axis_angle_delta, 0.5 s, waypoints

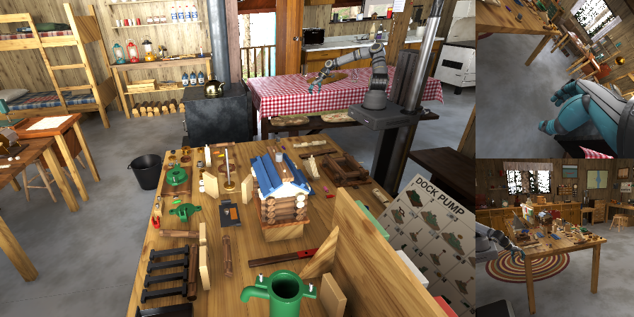R 281 -384 960, 0 0 -100, 100 0 0, 42, tips 12 12 105, 17 66 105, 3 66 105. Base. Camera 1209 1448 1545, -14 -86 -49, -98 20 -6

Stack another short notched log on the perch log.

position: 0.0 0.0 0.0; gripper: 4.2; thumb: 0.0 0.0 0.0; middle: 0.0 0.0 0.0
base: 0.7 -7.4 11.2
